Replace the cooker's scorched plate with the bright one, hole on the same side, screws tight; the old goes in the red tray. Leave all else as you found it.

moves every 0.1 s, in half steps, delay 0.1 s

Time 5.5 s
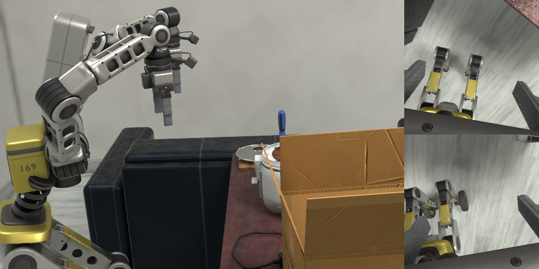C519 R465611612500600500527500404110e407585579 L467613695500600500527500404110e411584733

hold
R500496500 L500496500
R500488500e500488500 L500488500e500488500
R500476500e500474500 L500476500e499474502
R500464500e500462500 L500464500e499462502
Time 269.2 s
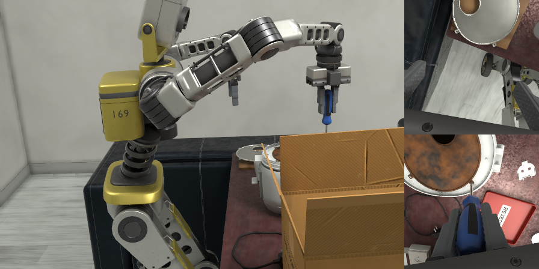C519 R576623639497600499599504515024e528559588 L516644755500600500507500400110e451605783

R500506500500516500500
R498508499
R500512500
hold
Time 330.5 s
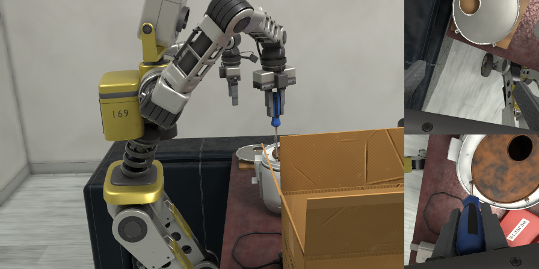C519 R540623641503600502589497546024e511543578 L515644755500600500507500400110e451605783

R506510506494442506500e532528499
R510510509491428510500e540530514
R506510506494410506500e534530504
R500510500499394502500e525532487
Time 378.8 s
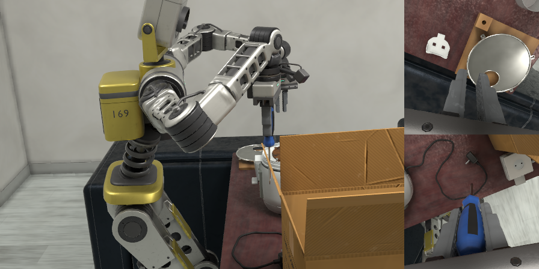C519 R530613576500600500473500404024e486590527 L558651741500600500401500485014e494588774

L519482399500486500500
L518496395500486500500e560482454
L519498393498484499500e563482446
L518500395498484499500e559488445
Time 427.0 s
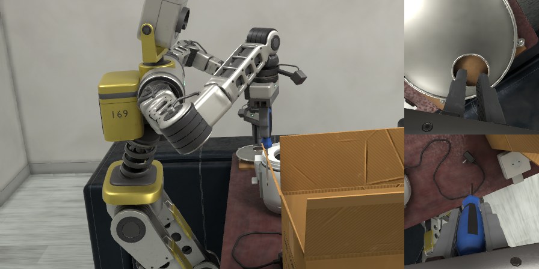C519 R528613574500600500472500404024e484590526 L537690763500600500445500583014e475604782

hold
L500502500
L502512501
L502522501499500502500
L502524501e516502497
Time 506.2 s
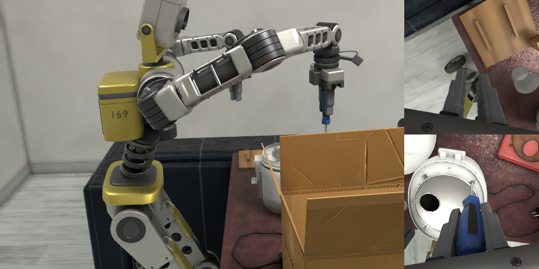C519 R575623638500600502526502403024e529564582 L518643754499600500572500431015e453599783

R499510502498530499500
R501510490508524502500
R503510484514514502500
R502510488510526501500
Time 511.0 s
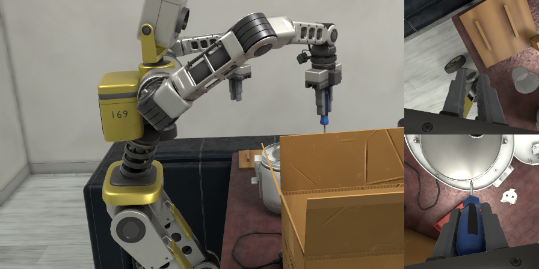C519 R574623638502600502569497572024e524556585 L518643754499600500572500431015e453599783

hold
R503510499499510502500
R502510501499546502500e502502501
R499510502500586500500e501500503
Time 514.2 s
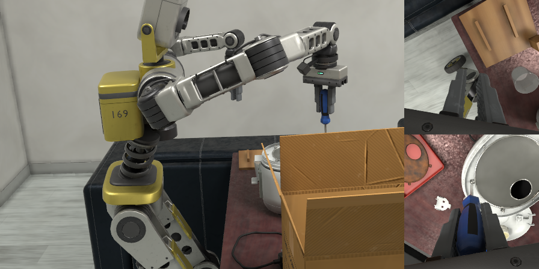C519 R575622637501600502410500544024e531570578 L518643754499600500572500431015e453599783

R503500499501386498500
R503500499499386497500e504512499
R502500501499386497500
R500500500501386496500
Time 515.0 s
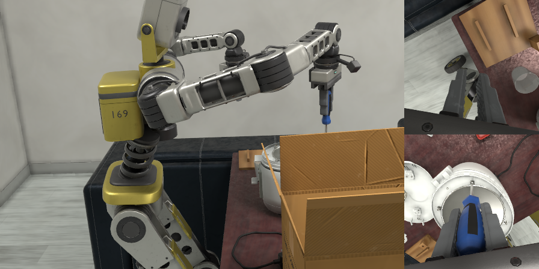C519 R575622637500600504457504410024e533576577 L518643754499600500572500431015e453599783

R499500502499400496500
R498502499499418497500
R500502500501452498500
R502504501500482500500
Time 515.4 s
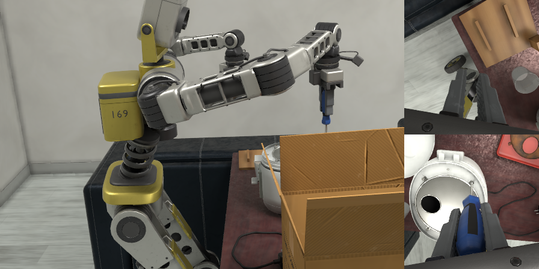C519 R575623637500600503529503404024e533578577 L518643754499600500572500431015e453599783

R500508500
R500510500500500500500
hold
R500510500
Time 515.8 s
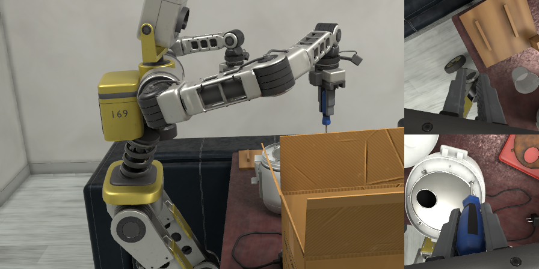C519 R576623637500600504537503407024e534579577 L518643754499600500572500431015e453599783

hold
hold
R500510500499512502500
R499510502499520502500
R500510508493516502500
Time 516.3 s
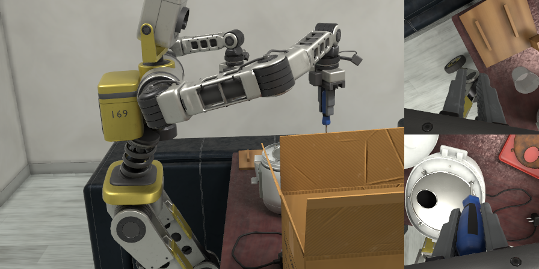C519 R576623637500600504532503405024e534579577 L518643754499600500572500431015e453599783

R499510516487512500500
R500510513489532501500
R501510504498558499500
R499510489509572499500e493496477
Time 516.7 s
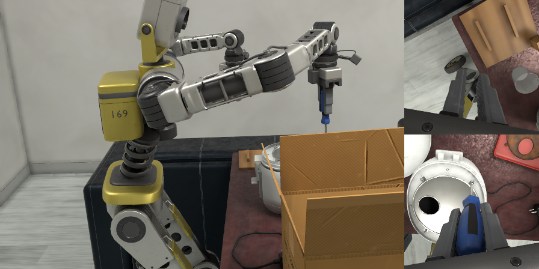C519 R575623639501600497519497402024e534577582 L518643754499600500572500431015e453599783

R499510483515578498500
R499510489511592499500
R499510497502604501500
R497510503497610501500
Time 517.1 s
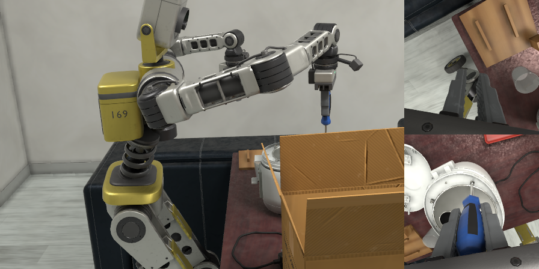C519 R575623637502600504462504408024e533576577 L518643754499600500572500431015e453599783

R497510501499610502500e496484505
R497510501501610503500
R497510501501610503500
R497510503499612502500
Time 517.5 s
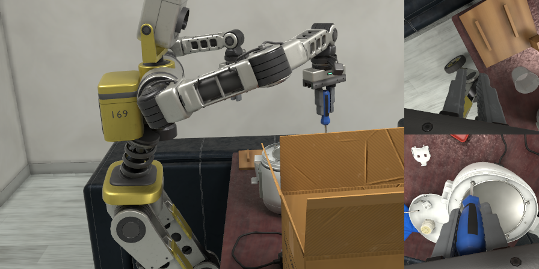C519 R575623637503600501407503463024e532573578 L518643754499600500572500431015e453599783

R499510504499612502500
R499510504499610502500e496484511
R499512502502610501500e496482511
R501512503502612501500
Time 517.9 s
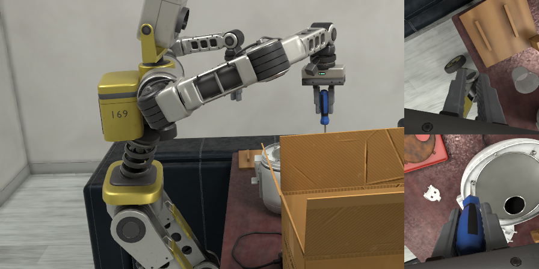C519 R575623638503600499409503542024e531570580 L518643754499600500572500431015e453599783

R501512503499612502500
R503512503499610502500
R501512503500610500500
R502512501500612500500
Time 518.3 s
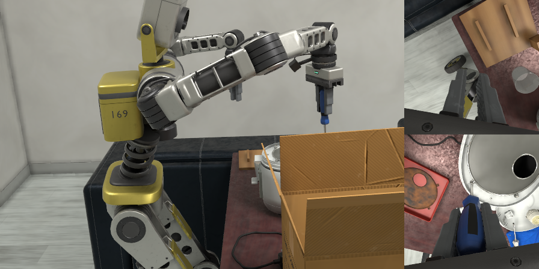C519 R575623639501600498467502595024e530567583 L518643754499600500572500431015e453599783

R504512499500612500500e495486511
R504512499499612502500e494484513
R504512499499612502500e495486511
R503512499500612500500e495486511
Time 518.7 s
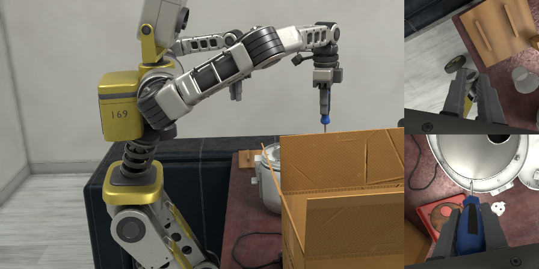C519 R575623639499600499546502589024e529563585 L518643754499600500572500431015e453599783

R503512497500612500500
R503512497499612502500
R503512497499610502500
R501512498497598501500
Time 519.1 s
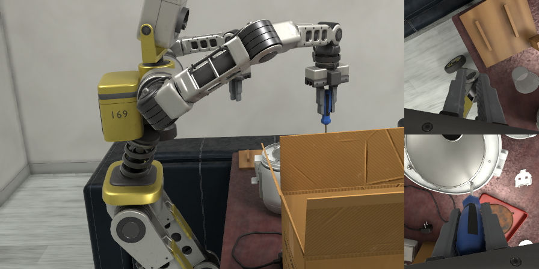C519 R576623638498600500596502528024e527560587 L518643754499600500572500431015e453599783

R501512498498580499500
R501512498500548500500
R501512498500520500500
hold
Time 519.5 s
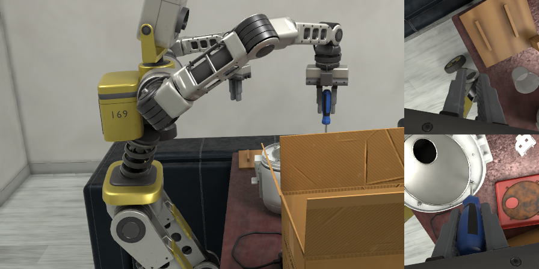C519 R576623638498600501596502473024e526557588 L518643754499600500572500431015e453599783

hold
R501504498499490502500
R501498498500476500500
R501496498500450500500
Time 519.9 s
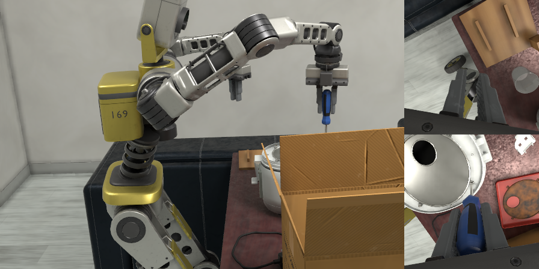C519 R576623638498600501597502475024e526558588 L518643754499600500572500431015e453599783

R498496499503424499500
R498500499503404499500
R498500499503392499500
R498500499503388499500e507514490
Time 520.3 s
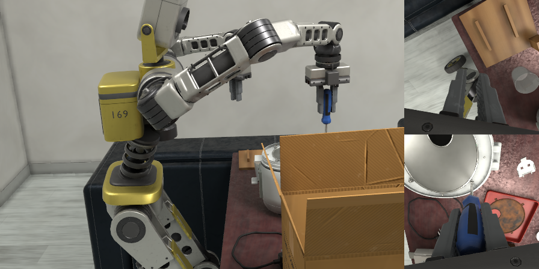C519 R576622638498600501593501536024e528561585 L518643754499600500572500431015e453599783

R499500497503388499500
R498500499503386499500
R501500498503386497500
R501500498503386497500
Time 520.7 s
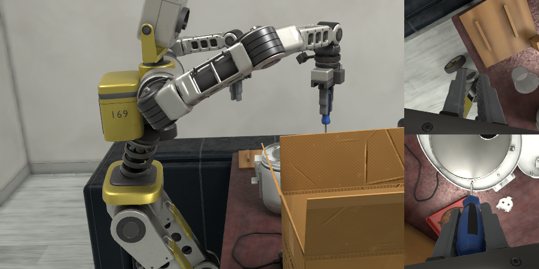C519 R575622638498600501545500589024e529564583 L518643754499600500572500431015e453599783

R499500497503388497500
R499500497503388497500
R501500498503386497500e504512493
R501500498501386496500
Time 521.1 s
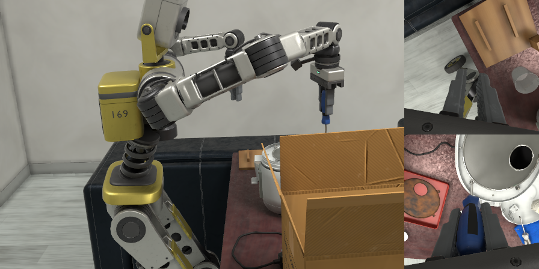C519 R575622637499600502463497593024e530568580 L518643754499600500572500431015e453599783

R501500498501386496500
R501500498501386496500
R501500498501388496500
R500500500501388496500
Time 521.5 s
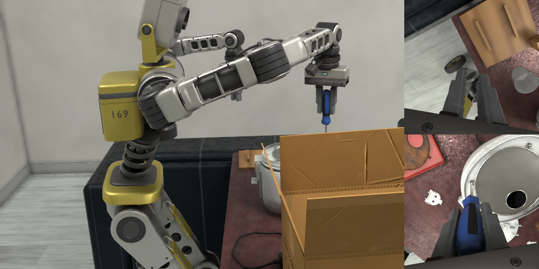C519 R576622637500600503406499534024e531572578 L518643754499600500572500431015e453599783

R500500500501386496500e503510497
R500500500501386496500
R499500502501386496500
R499500502501386496500
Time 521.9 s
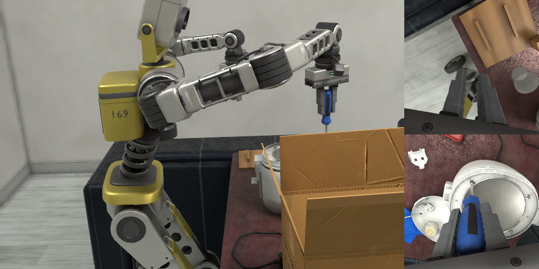C519 R576622637500600504412502452024e532574577 L518643754499600500572500431015e453599783

R500500500499386496500
R500500500499388496500
R500500500499390496500e502506501
R499500502501400496500
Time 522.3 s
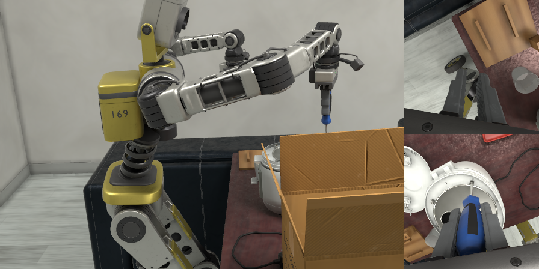C519 R575622637500600504477503403024e533578577 L518643754499600500572500431015e453599783

R499502502501418496500
R500504500499452497500
R500506500498482499500
R499506502
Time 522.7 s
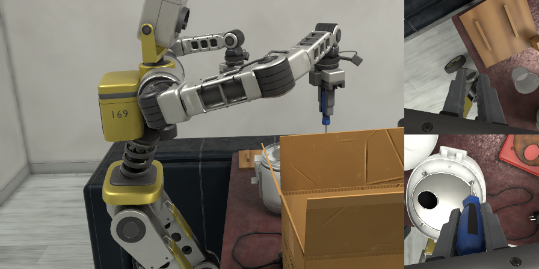C519 R575623637500600504535503406024e534579577 L518643754499600500572500431015e453599783

R500510500
hold
R500512500
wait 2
R500504500
R499498502
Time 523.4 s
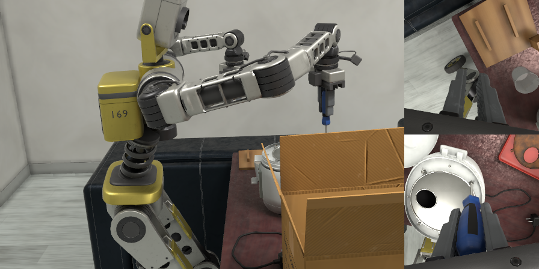C519 R575623637501600503537503407024e534579577 L518643754499600500572500431015e453599783

hold
R499502502
R500508500
R500510500
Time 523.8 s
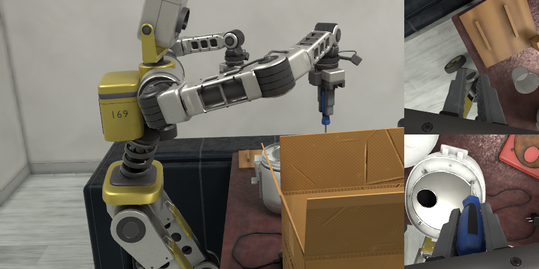C519 R575623637500600503536503407024e534579577 L518643754499600500572500431015e453599783

hold
hold
R503512499501538503500
R502512501499570504500
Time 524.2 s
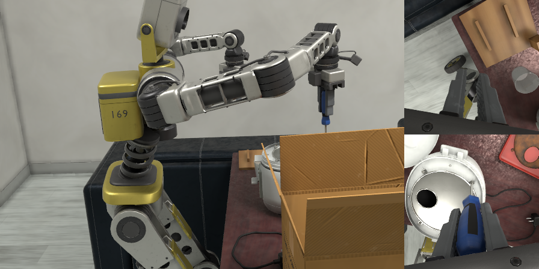C519 R575623637500600503533503406024e534579577 L518643754499600500572500431015e453599783

R501512509493552502500
R500512515487520500500
R498512512489508501500
R499512502497512501500
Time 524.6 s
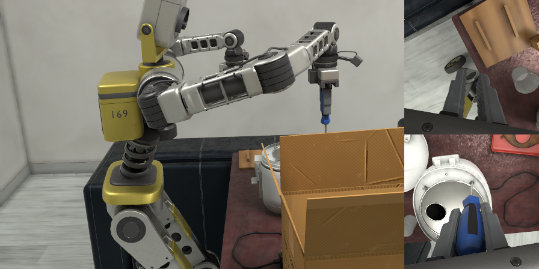C519 R575623639501600497502497400024e534578582 L518643754499600500572500431015e453599783

R499512491508536500500e496502480
R499512483515564500500e489500461
R497512489511588499500
R499512497502602501500
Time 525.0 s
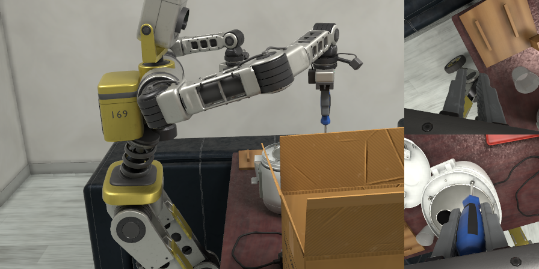C519 R575623637501600503470504405024e533577578 L518643754499600500572500431015e453599783

R499512502499608504500
R499512502499612502500
R497512501499612502500
R497512501499612502500e494484505
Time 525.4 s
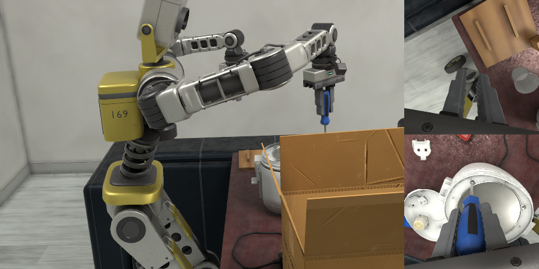C519 R575623638503600501407503463024e532574578 L518643754499600500572500431015e453599783

R497512501501612503500
R499512502499612502500
R499512504499610502500
R499512504499610502500
